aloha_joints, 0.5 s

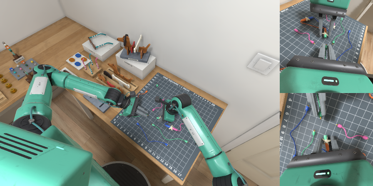R joints 58 20 -67 95 -101 88 -53, 526 26 829, -20 33 -92, 86 51 0, 30. L joints 58 60 -85 127 -123 27 8, 480 99 854, 34 -74 -57, -91 -42 1, 9. Torso joints 591. Base. Camera 183 -135 1637, 41 37 -83, 63 -77 -3
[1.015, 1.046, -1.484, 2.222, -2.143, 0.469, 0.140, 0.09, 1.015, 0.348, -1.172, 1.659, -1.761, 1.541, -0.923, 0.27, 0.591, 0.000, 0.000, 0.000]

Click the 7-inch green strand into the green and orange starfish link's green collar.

[0.891, 0.923, -1.393, 2.167, -2.391, 0.555, 0.350, 0.00, 1.015, 0.348, -1.172, 1.660, -1.760, 1.542, -0.923, 0.00, 0.591, 0.000, 0.000, 0.000]
